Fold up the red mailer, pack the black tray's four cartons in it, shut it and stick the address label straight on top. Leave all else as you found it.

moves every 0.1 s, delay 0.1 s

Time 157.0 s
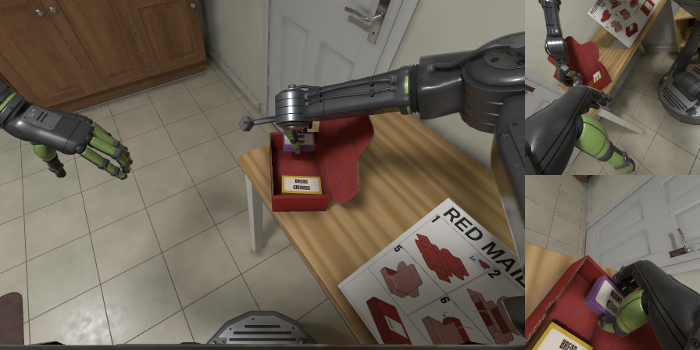C554 R523629369526597500498500600050t515514625i521580626m504578626r487578621l472576609e572545313 L419598320501600498400501499096t516513623i521394624m504394626r487393622l473399604e370562256 E500554

hold
R503499499
hold
hold
hold
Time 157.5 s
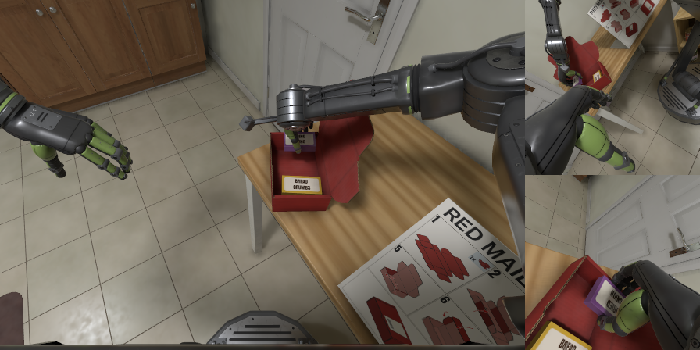C554 R524629369526597500498500600050t515514625i521580626m504578626r487578621l472576609e573545312 L419598320501600498400501499096t516513623i521394624m504394626r487393622l473399604e370562256 E500554

R501517498e494510502
R500536498e490521503
R500542498500499500500e490526502
R500537499e494529500
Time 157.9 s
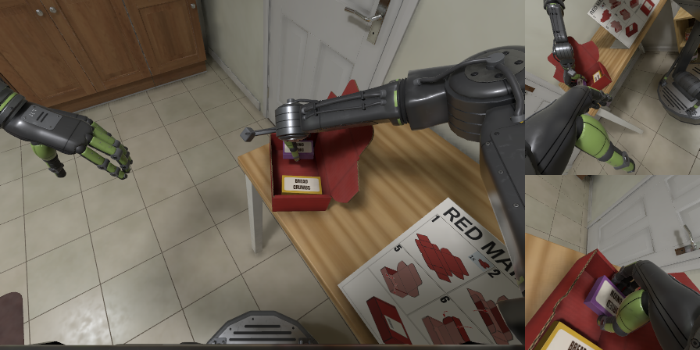C554 R523639369526597500498500600050t515514625i521580626m504578626r487578621l472576609e571550313 L419598320501600498400501499096t516513623i521394624m504394626r487393622l473399604e370562256 E500554

R500529499e499532498
R501520499t500509499i501498499m500494498r500499500e499523498
R502513498t500503500i500499500m500498500e497511499
R500504499t500499500i500501500m500501500r500501500l500501500
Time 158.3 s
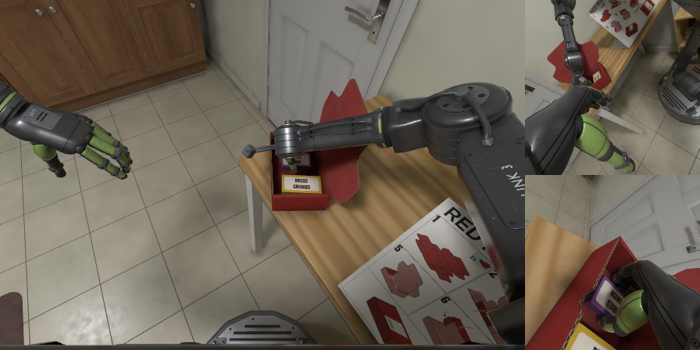C554 R524651369526596500497500600050t516514625i521580625m504578625r487578622l472576609e569561313 L419598320501600498400501499096t516513623i521394624m504394626r487393622l473399604e370562256 E500554

R500501499t500497500i499504500m500503500r500503500l500504500
Rt500495500i500505500m500505500r500506500l500506500
Rt499492500i500508500m500510500r500509500l500512500
Rt499495500m500507500
